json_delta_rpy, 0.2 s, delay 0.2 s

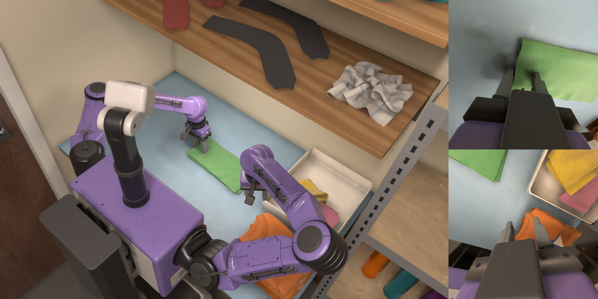R 373 -166 162, 14 -1 -99, 57 -82 9, 42. L 495 187 16, 0 -13 -99, 0 -99 13, 41. Base. Camera -241 -493 1189, 51 39 -76, 64 -77 4

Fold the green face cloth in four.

{"left": {"position": {"x": -0.1, "y": -1.7, "z": 0.1}, "rotation": {"roll": -1.4, "pitch": 0.2, "yaw": 0.0}, "grip": 0.32}}
